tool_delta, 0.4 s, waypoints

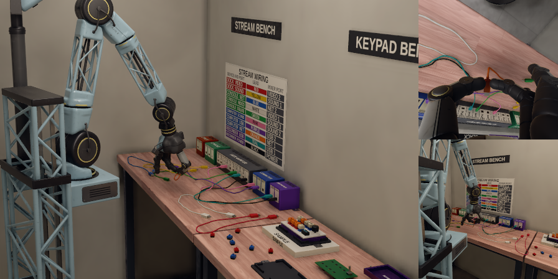R -123 723 2541, 17 96 24, -72 -4 70, 7, tips 0 -17 159, 30 92 177, 0 13 161, -30 93 177. Base. Camera 818, 0 23 97, 100 -1 0

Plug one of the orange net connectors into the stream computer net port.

R505403502503500507493t500512492i500502499m500483489r500502499 B500500500
